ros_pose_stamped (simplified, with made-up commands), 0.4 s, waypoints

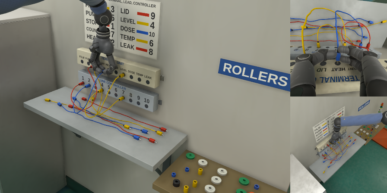R 940 -103 211, 5 10 -99, -15 98 9, 4, tips 0 -16 159, 15 7 160, -15 14 159. Base. Camera 163 -1105 697, 66 61 -43, 70 -72 5
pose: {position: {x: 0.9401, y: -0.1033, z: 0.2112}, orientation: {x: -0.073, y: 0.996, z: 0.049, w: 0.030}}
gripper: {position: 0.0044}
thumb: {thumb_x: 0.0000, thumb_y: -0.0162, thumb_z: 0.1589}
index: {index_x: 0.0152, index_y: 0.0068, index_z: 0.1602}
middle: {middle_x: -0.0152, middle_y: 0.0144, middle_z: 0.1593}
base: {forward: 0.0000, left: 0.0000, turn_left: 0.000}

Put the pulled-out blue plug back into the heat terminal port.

pose: {position: {x: 0.9492, y: -0.1018, z: 0.2096}, orientation: {x: -0.073, y: 0.996, z: 0.048, w: 0.031}}
gripper: {position: 0.0000}
thumb: {thumb_x: 0.0000, thumb_y: -0.0025, thumb_z: 0.1505}
index: {index_x: 0.0152, index_y: -0.0049, index_z: 0.1533}
middle: {middle_x: -0.0152, middle_y: 0.0053, middle_z: 0.1549}
base: {forward: -0.0001, left: -0.0001, turn_left: 0.000}
